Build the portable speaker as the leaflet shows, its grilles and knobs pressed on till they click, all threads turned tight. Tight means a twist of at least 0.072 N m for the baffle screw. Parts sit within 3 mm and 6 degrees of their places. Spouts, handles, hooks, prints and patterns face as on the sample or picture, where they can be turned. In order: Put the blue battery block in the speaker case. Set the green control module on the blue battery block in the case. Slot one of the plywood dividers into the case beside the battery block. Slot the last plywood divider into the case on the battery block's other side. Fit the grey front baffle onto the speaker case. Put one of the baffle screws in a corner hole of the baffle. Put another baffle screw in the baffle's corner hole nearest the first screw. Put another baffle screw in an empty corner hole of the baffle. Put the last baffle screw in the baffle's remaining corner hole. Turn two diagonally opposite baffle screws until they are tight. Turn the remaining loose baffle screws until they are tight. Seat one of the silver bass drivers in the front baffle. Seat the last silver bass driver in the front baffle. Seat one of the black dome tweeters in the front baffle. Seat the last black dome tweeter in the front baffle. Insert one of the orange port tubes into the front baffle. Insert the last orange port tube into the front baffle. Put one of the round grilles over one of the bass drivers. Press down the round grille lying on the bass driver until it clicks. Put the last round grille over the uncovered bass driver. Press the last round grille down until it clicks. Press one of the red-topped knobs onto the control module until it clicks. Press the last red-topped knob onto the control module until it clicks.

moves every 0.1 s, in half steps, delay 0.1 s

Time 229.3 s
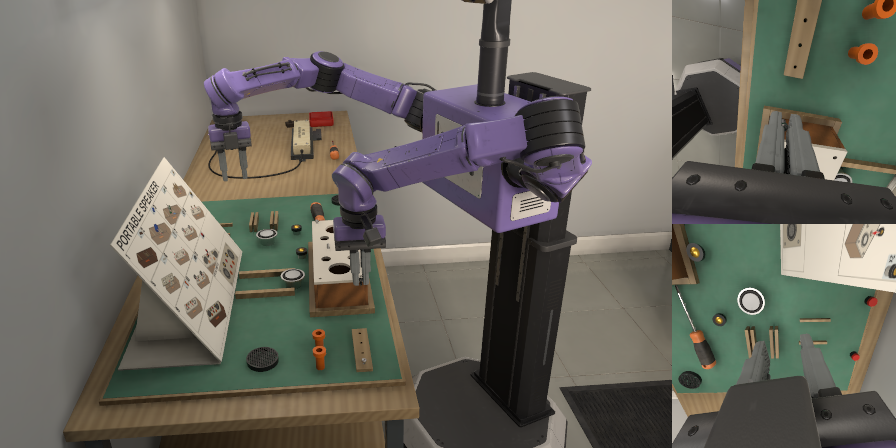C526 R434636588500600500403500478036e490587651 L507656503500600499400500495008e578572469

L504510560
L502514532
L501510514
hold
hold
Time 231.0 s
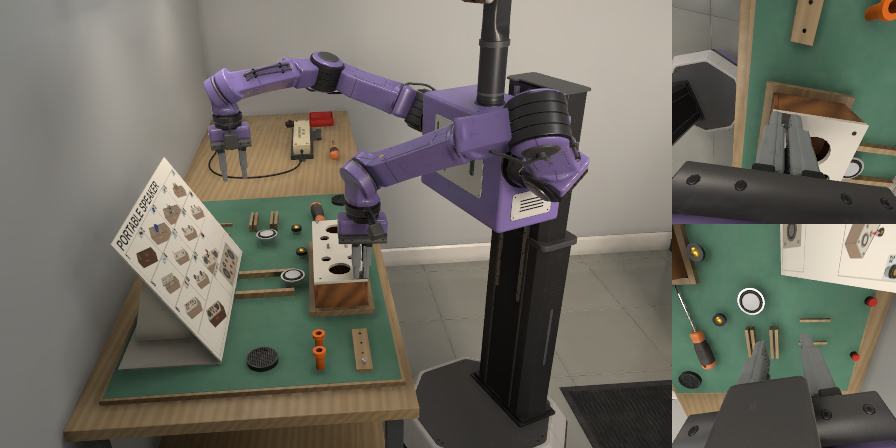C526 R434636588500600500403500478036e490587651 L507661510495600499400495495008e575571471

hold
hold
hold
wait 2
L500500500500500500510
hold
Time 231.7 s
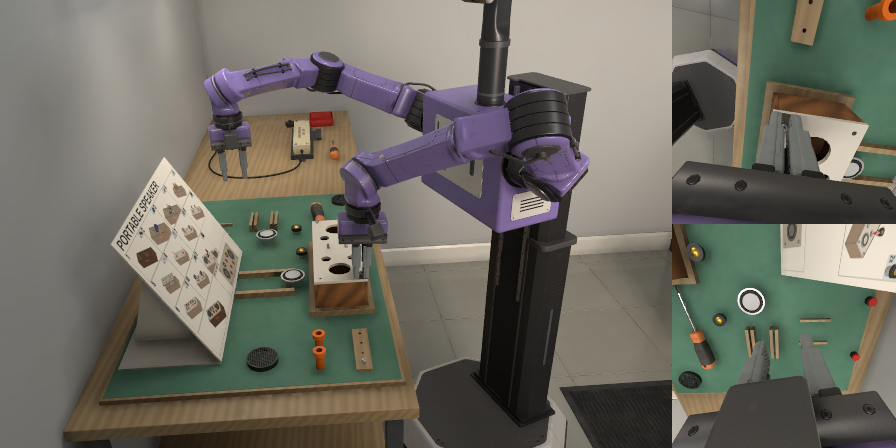C526 R434636588500600500403500478036e490587651 L507661510495600499400495495008e575571471

hold
hold
L500496500
L502480498
L501462490
L499454458
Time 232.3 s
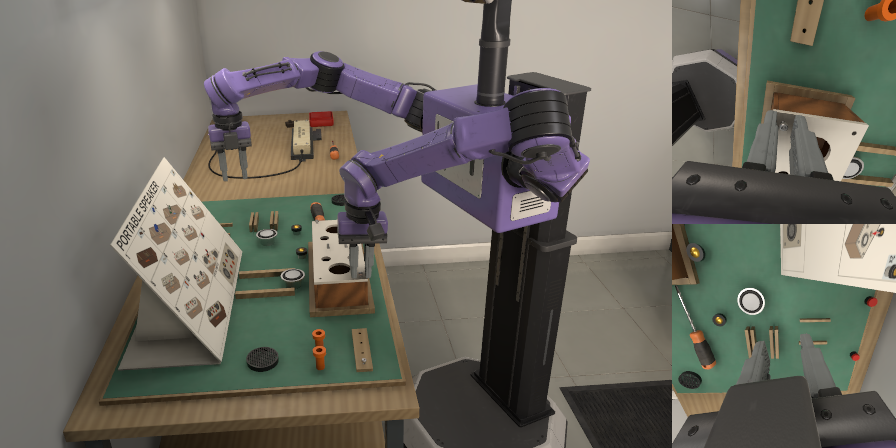C526 R434636588500600500403500478036e490587651 L507659510495600499400495495018e576570471

L498460420500500498500
L497484378500500496500e547528458
L497512348502500494500e542546451
L498540332e534560449
L497560330500500494500e523564454
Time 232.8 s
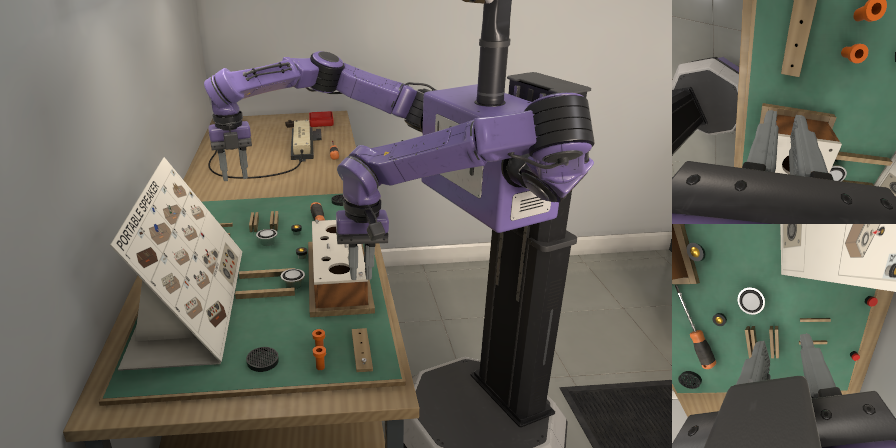C526 R434636588500600500403500478036e490587651 L507656489497600500400497495018e584575464

L499574348500500494500
L499580372
L499574410
L500564444
L500542472
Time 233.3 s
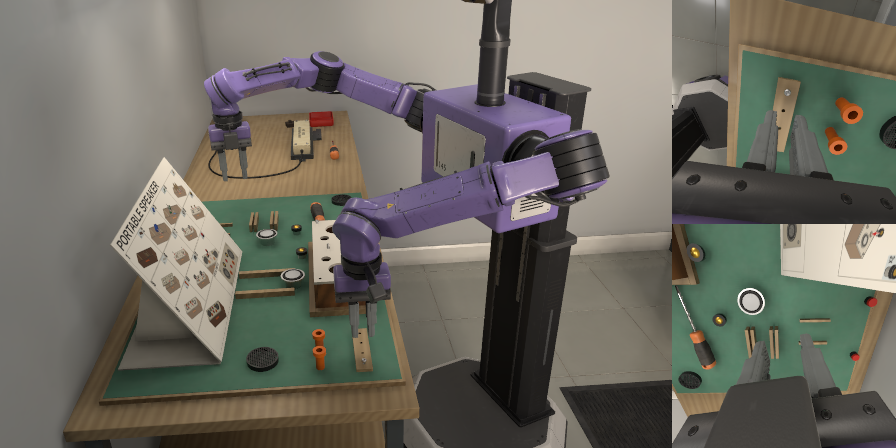C526 R434636588500600500403500478036e490587651 L506668466500600501400500495018e585585458

L501524488
hold
hold
hold
hold
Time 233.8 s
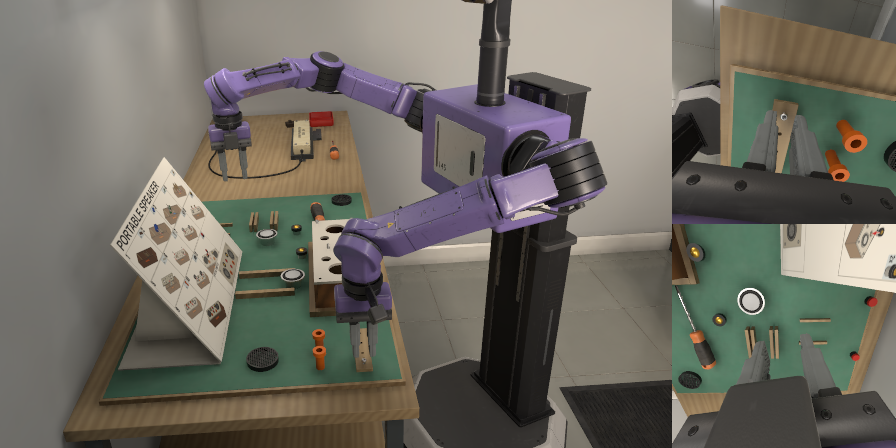C526 R434636588500600500403500478036e490587651 L507673464500600500400500495018e585587458

L500512500
L498526500
L500534500
L498534500
L500524500
L500512500500500500488
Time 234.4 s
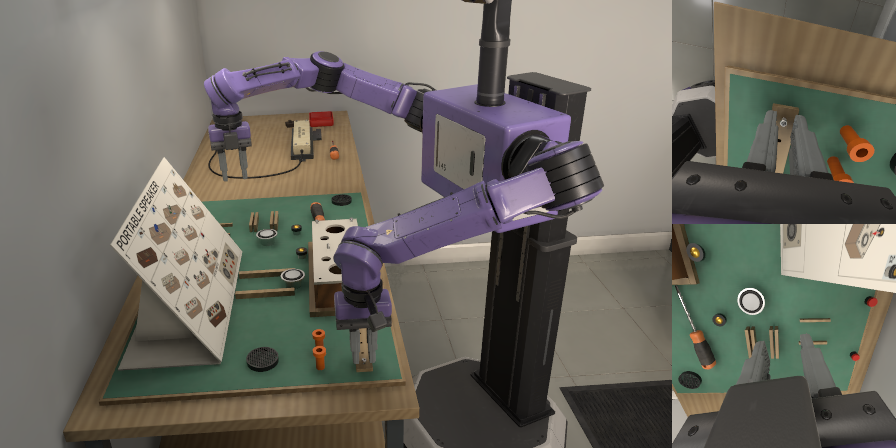C526 R434636588500600500403500478036e490587651 L506677464500600500400500495018e583588458

hold
hold
hold
L500496502
L498476504500500500497
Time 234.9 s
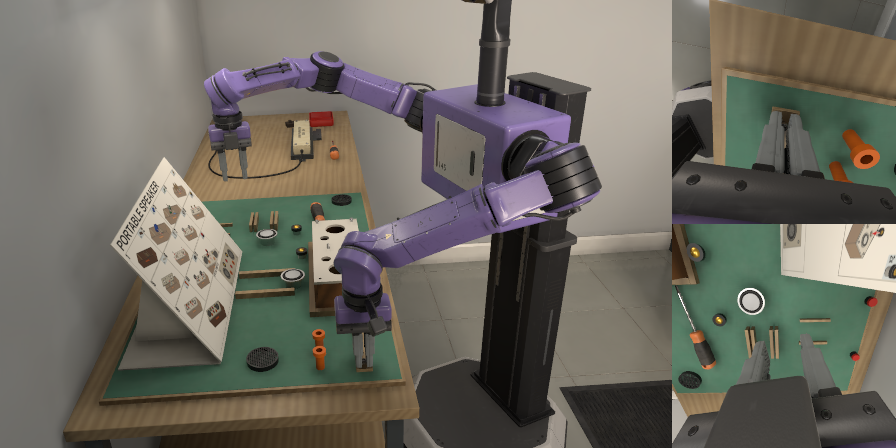C526 R434636588500600500403500478036e490587651 L506678464500600500400500495008e583588458

L495452514500500500504
L481424544e497468514
L468406579e478456528
L450404614e455448543
L442412639e436444557
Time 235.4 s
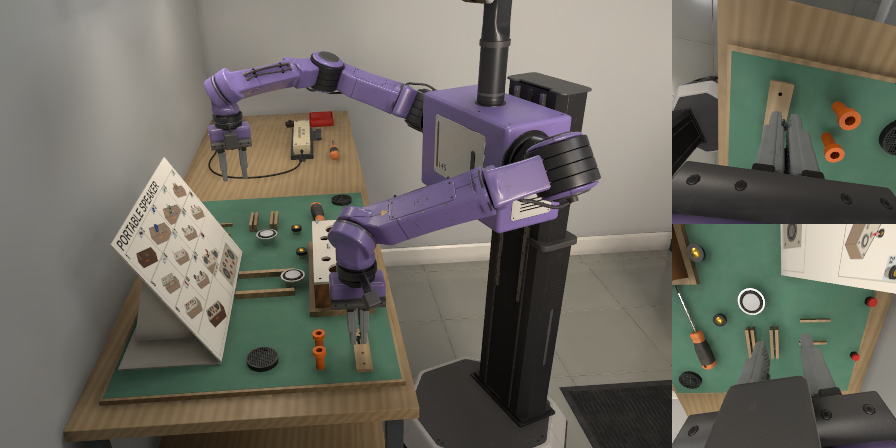C526 R434636588500600500403500478036e490587651 L502665473500600500400500495008e581582461

L435426653e423448570
L434440659e417456576
L437464651e417470576
L444486635
L459510599
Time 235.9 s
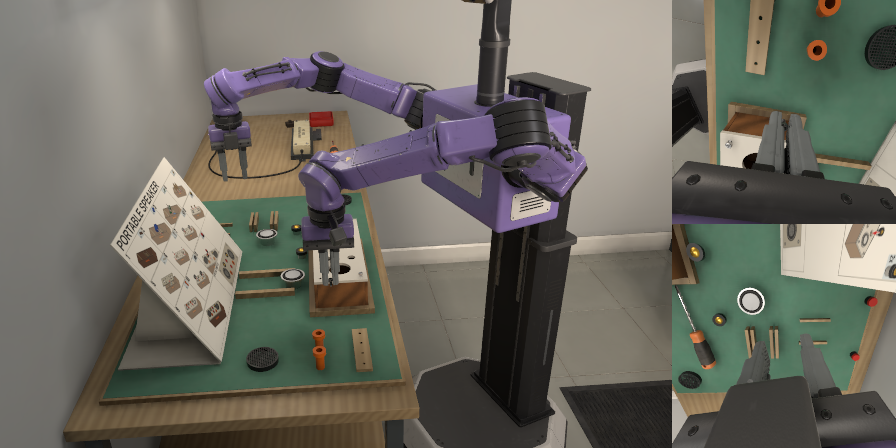C526 R434636588500600500403500478036e490587651 L490654501500600499400500495008e565574475

L473524564
L486524531
hold
hold
hold
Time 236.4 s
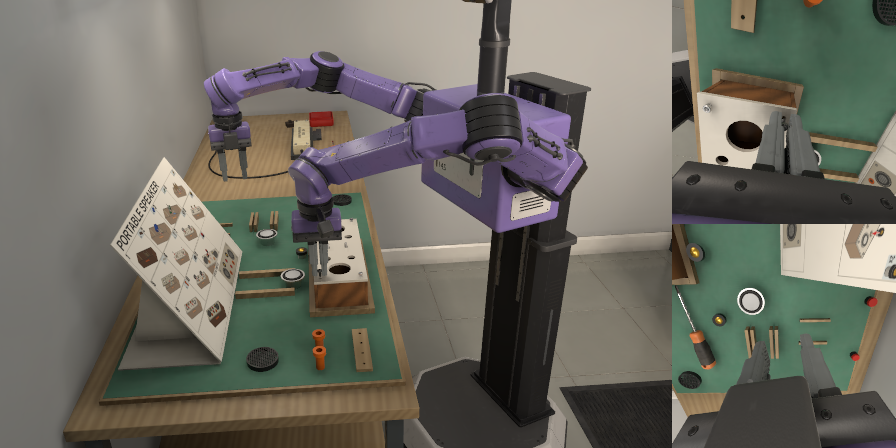C526 R434636588500600500403500478036e490587651 L486658509500600500400500495008e560575480

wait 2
L500502500500500504500
L500502500502500506500
L500504500503500508500
L500506500
L500510500500500504500
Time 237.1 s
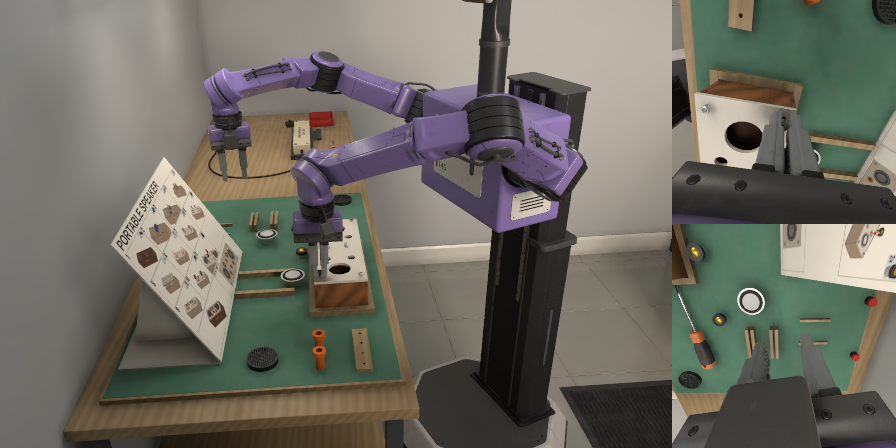C526 R434636588500600500403500478036e490587651 L486658510497600501400497495008e561575479

L502514500
L502516500500500502500
L500514500
L500510498
L500500500
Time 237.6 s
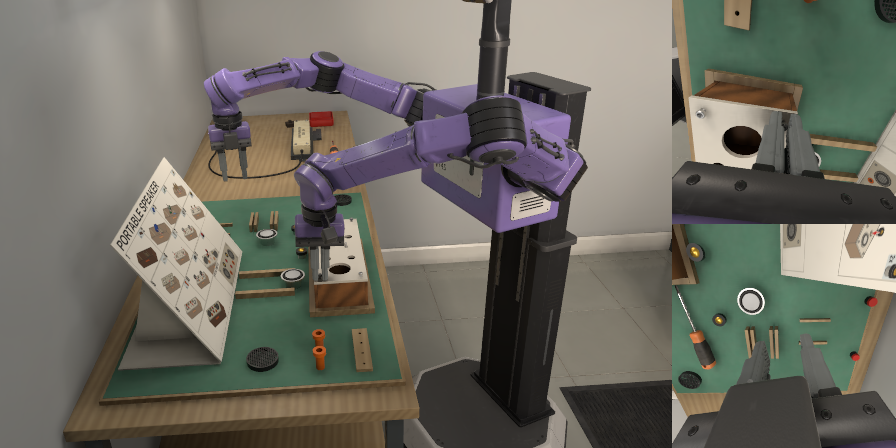C526 R434636588500600500403500478036e490587651 L486661510495600501400496495008e561575478

L500496500
hold
hold
hold
hold
R512488497500486500500 L500496500500500500510
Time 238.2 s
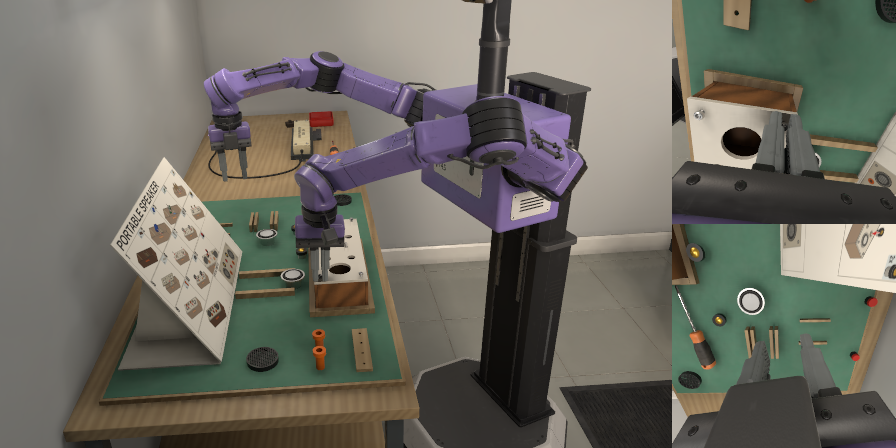C526 R434636588500600500403500478036e490587651 L486661510496600501400496495008e561575478

R526478494500468500500
R547474490500438500500
R569480487500412500500 L500500500500492500500
R585492484500390500500e505514538 L500500500502454500500
R595502481500378500483e503524540 L500500500504408500500
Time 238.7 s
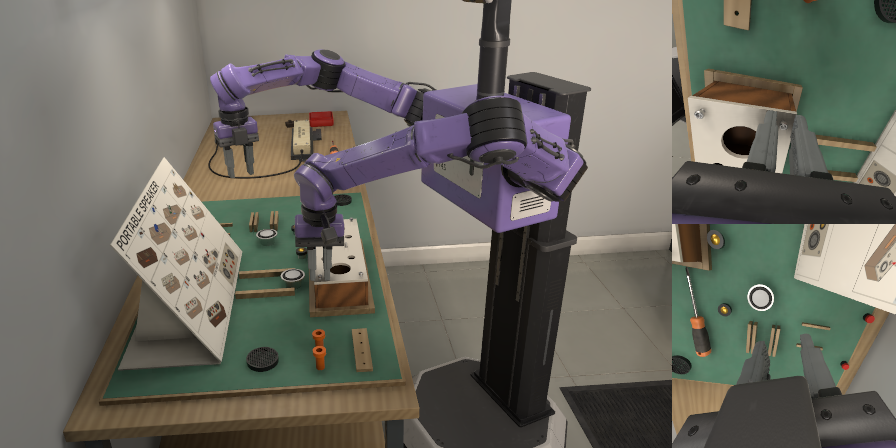C526 R441633587500600500415499448036e491586655 L486660510496600501400496493018e561575479

R597512481500372500500e498530532 L500500500506372498500
R599516481500370500500e498532530 L500500500506354498500
R601520479502368500500e498532524 L500500500506348498500
R601524479502368500500e495534516 L500498498506344500500
R601526479502368500500e495534512 L500498500506344500500
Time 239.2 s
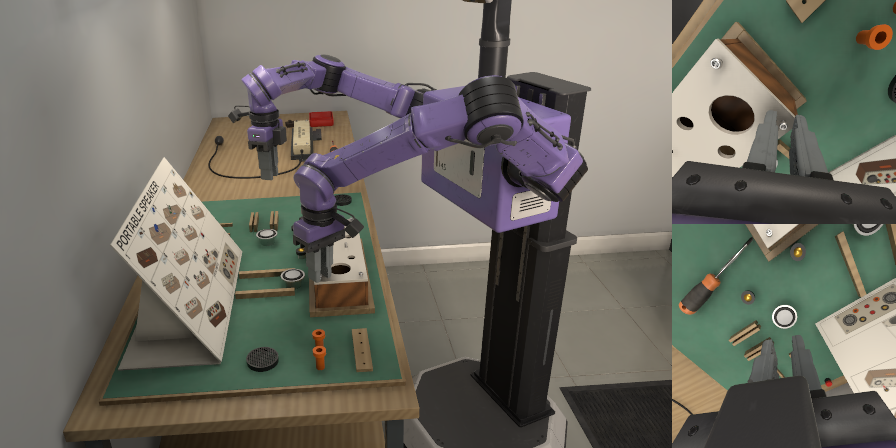C526 R460635583499600500483500401019e491592661 L486661510496600501439498421018e560567488

R601530480500368498500e493540509 L502498500508344499500
R601532480500370498500 L500500500508344497500
R601536480500370498500 L500500498508344497500
R599538479500370500500 L500500498506344498500
R599542479500368500500e487550487 L500498498506344500500
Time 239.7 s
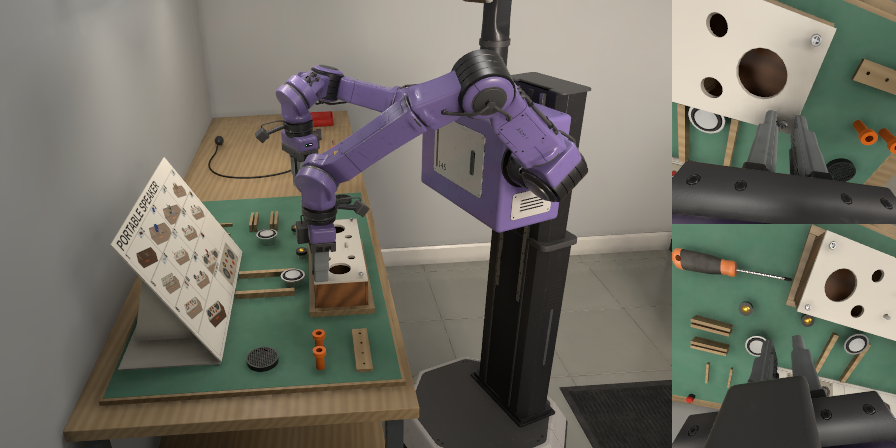C526 R479641579499600500565500424019e490599661 L486661510496600501537503407018e559560501

R599546479500370500500 L500498500506344500500
R599552481500372500500 L500498500506344500500e495488569
R591554481500384498500 L500500500506344498500
R579556484502398498500 L500500500506352500500
R557552488502424498500 L500500500506392500500
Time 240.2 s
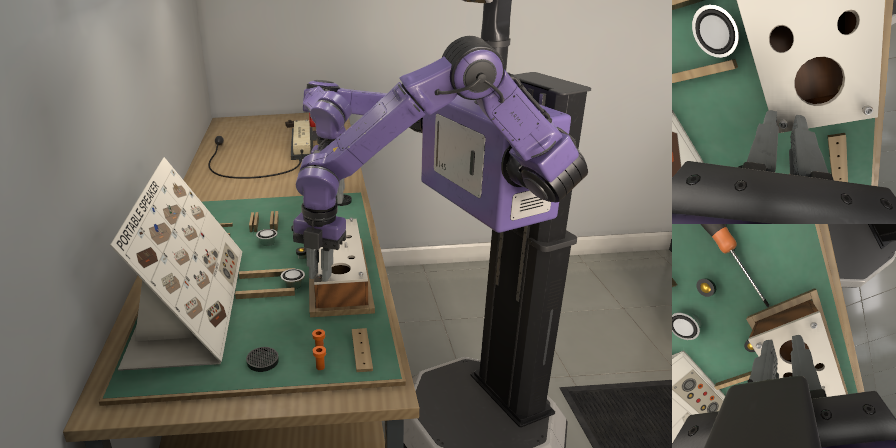C526 R498651575499600500600501498019e487610657 L487660510496600501599504486018e557558515

R539548491500448500500 L498498500504436500500
R522538496500470500500 L500500500502474500500
R512532497e500532496
R504524500
R502522500
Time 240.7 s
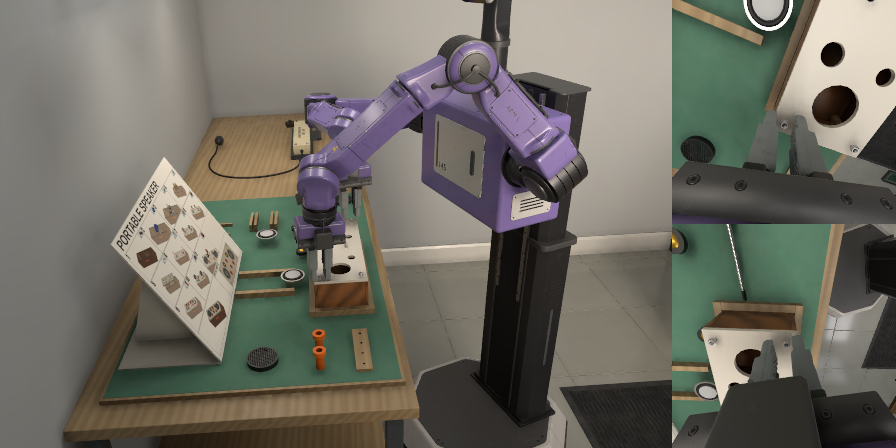C526 R504659574500600500596500528019e486616655 L486660509495600501597504523018e557557519

R500514500
hold
hold
hold
R500500500500550500487 L500500500498550496488
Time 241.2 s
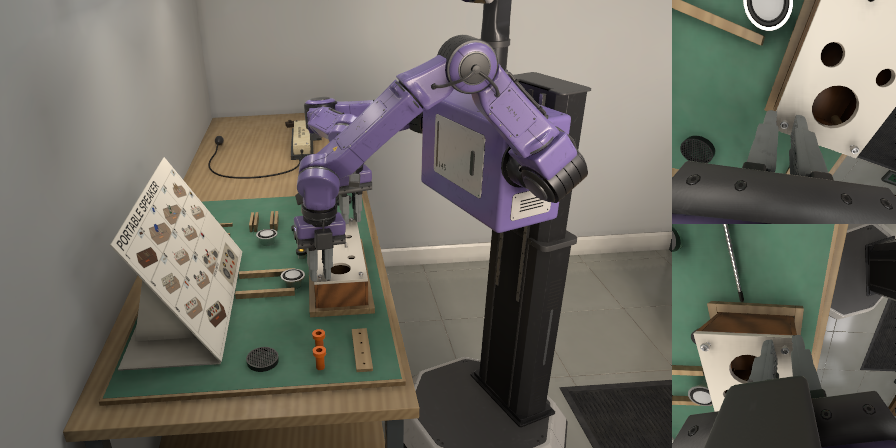C526 R504661574500600500596500529019e487618655 L486660509495600501597504523018e557557519

R502498500500600500500e498468506 L500502502495600492500
R500498500500644500500 L500502500495642492500
R502498500498660500500e502452504 L500502500496660494500
R502498500498666500497 L500502502498666496497
R502498500498668500504e504452502 L500502502500668498500
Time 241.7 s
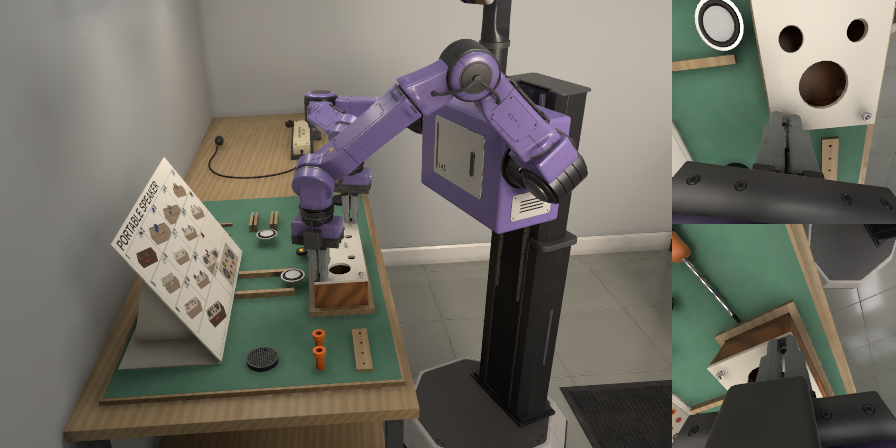C526 R504661574500600500591500459008e487610656 L486660509500600500589500455008e557560509

R500498500500668500500 L500502500500668500500
R500498500500668500500e504452500 L502502500502668500500e504526415
R500498500500668500500 L502502500500668500500
R500498498500668500500e506454498 L502502500500668500500
R500498498500668500500 L502502500500668500500
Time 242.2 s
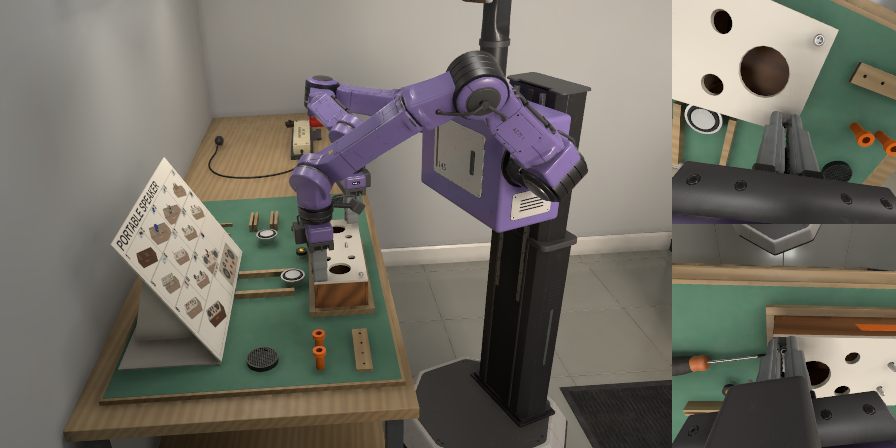C526 R504661574500600500503500400008e488600656 L486660510500600500498500400008e558564494

R500498498500668500500 L502502500500668498500e505550427
R500498498500668500500 L502502500500668498500
R500498498500668500500e512452495 L500502498502668498500
R500498498498668500500 L500502498502668500500
R500498498498668500500 L500502498502668500500
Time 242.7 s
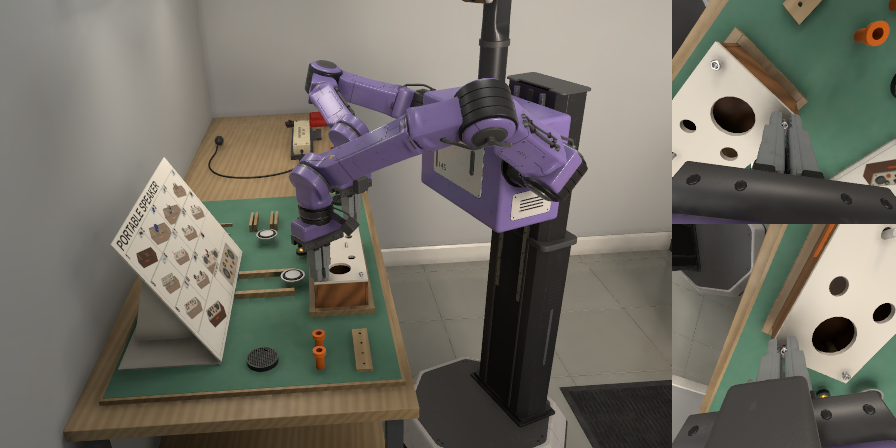C526 R504661574500600500412500453008e490591655 L486661510500600499409500458008e559574482

R500498498498668500500e519444491 L500502498500668500500e502556452
R500498498500668500500 L500502498500666500500
R500498498500668500500e521446488 L500502498500666500500
R498498498500668500500 L500502498500666500500
R498498498500668500500e527444484 L498502498500668500500
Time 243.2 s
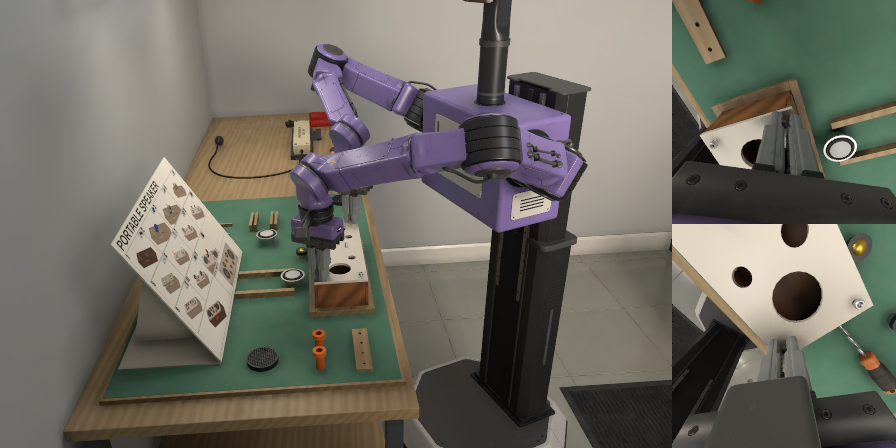C526 R505661574500600500419500559008e494580653 L487661510500600500422500563008e559584474

R498498498500668500500 L498502498500668500500
R498500498498668500500e535438479 L498502498502668500500e500556476
R498500498498652500500 L498502498502652500500
R498500500500568500500e516476493 L498502500502570500500
R498498500500472500510 L498502500500472500507
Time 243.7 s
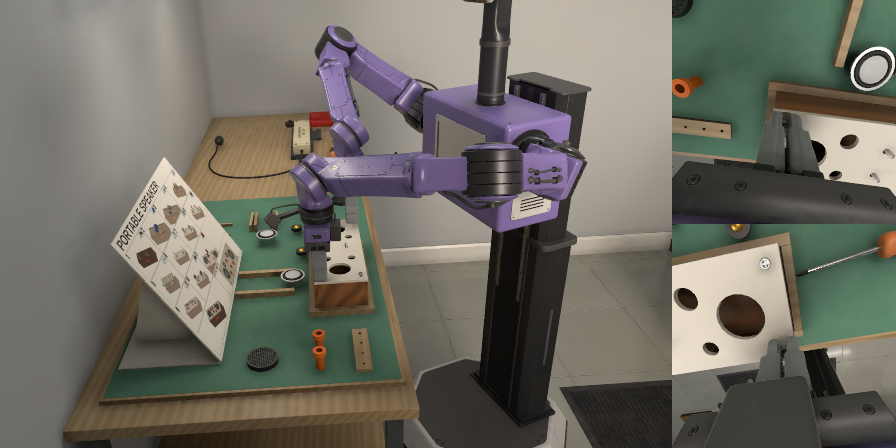C526 R504661574500600500514500599008e500569649 L487661510500600500519500598008e559593470

R498498500500392500507e471546520 L498502500500392500500e501470512
R500498500500352500500 L500500500500350500500
R500500500500338500500e464566523 L500498502500336500500e502454522
R500500500500334500500 L502498502500332500500
R500500500500332500500e471566518 L502498500500332500500
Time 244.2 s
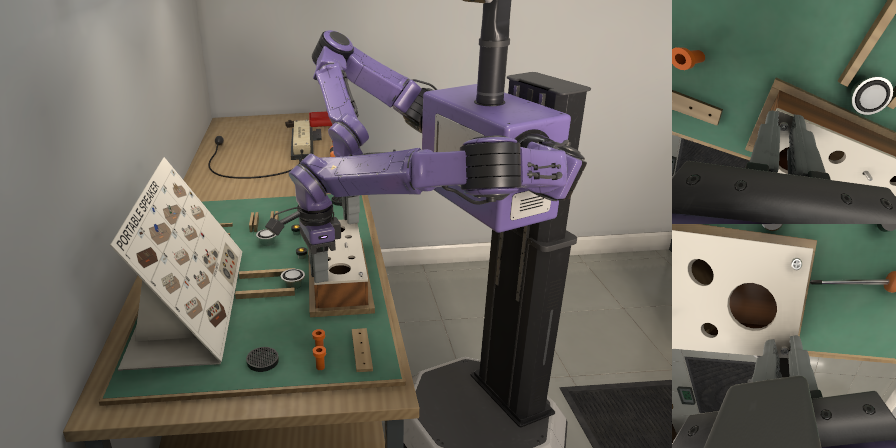C526 R504661574500600500447500584015e495578653 L486661510500600500451500587015e559585473

R500500500500332500500 L500498500500332500500
R500502500500332500500e477560514 L500498500500332500500e499448536
R500500502500332500500 L500498500500332500500
R500500500500332500500e481560509 L500500500500332500500
R500500500500332502500 L500500498500332500500
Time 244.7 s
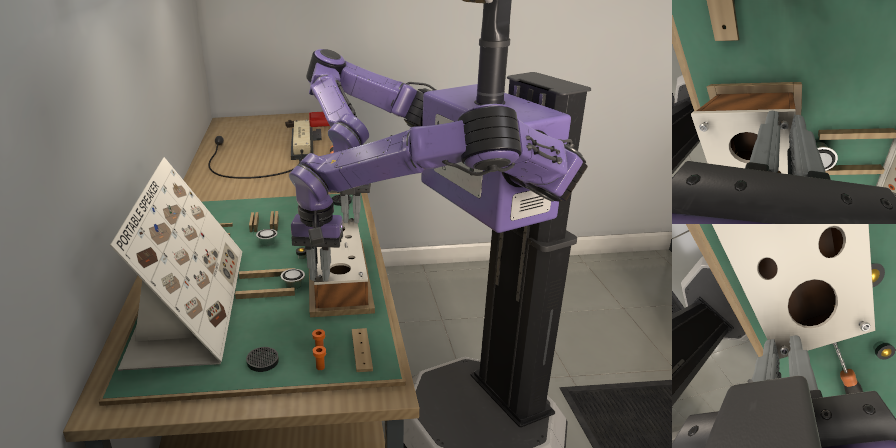C526 R504661574500600500401500489015e490589655 L486661510500600500400500494015e559575480

R500500500500332500500 L500500500500332500500e496452554
R500500500500332500500 L500498500500332500500
R500500500500332500500e488552507 L500498500500332500500
R500500500500332500500 L500498498500332500500
R500500500500332500500e490558505 L500498498500332500500
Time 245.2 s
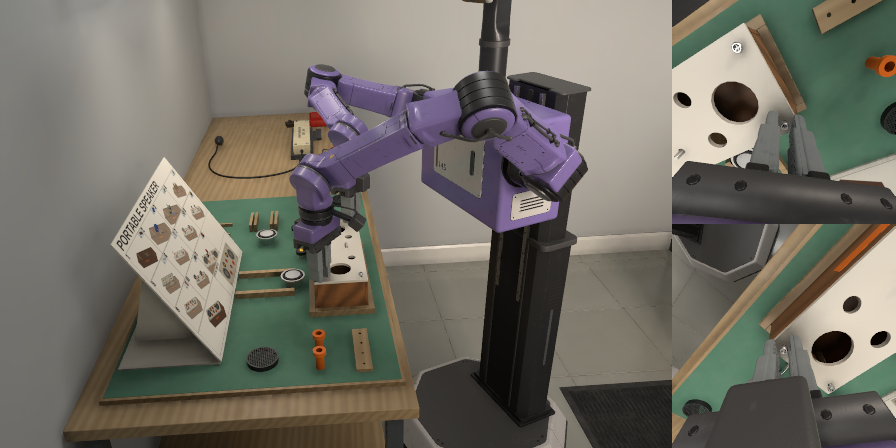C526 R504661574500600500467500406015e488599656 L487661510500600500462500408015e558566492

R500500500500332500500 L500500498500332500500
R500500500500332500500 L500498500500332500500e493474573
R500500500500332500500 L500498500500334500500
R500500500498332500500e498550498 L500498500500334500500
R500500500500332500500 L500500500500334500500
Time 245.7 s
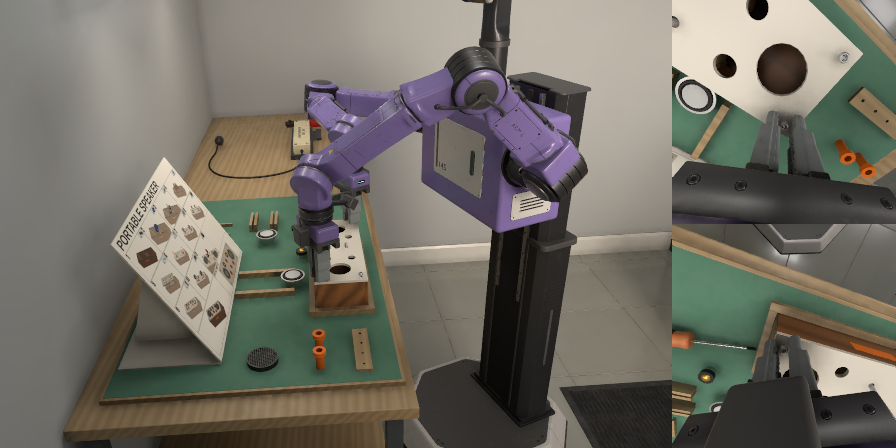C526 R504661574500600500570500429015e487609656 L486661510500600500566500425015e557560506

R500500500500332500500e498556500 L500500498500332500500
R500500500500348500500 L500500500500348500500
R500500500500432500500 L500498500500432500500
R500500500500528500492e500494504 L500498500500528500492
R502500500500610500500 L500500500500610500500
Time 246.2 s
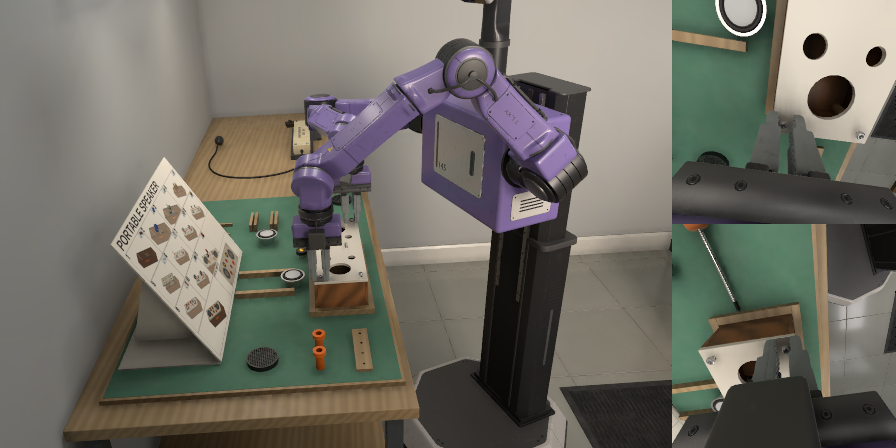C526 R504661574500600500600500506010e486615655 L486660510500600500600500501008e556559517

R502500500500650500500e501458508 L500502498500650500500
R502500500500664500497 L500502498500664500500e508512417
R502500500500666500500 L500502498500666500497
R500500500500668500500 L500502498500666500504
R500500500500668500500e506446500 L500502498502668500500
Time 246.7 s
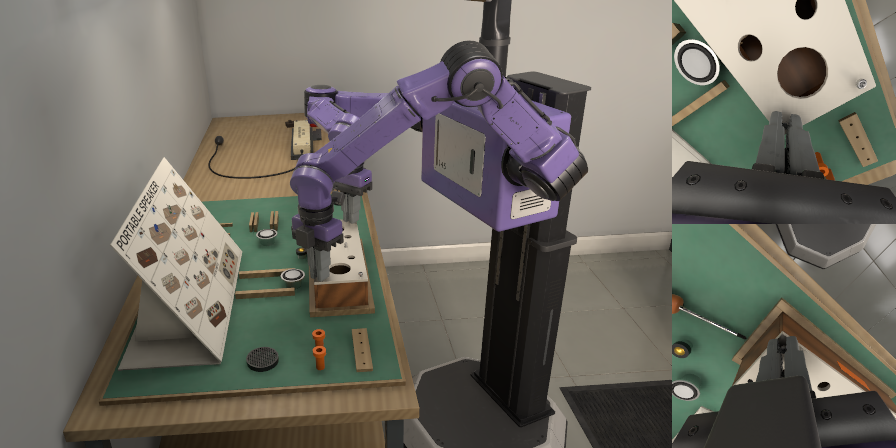C526 R504661574500600500565500424008e487607656 L486661510500600499561500420008e557561503

R500500500500668500500 L500502500502668500500
R500500500500668500500e508452495 L500500500502668500500
R500500498500668500500 L500502500500668500500
R502500498500668500500e510454497 L500502500500668500500e503550428
R502500498500668500500 L500500500500668500500
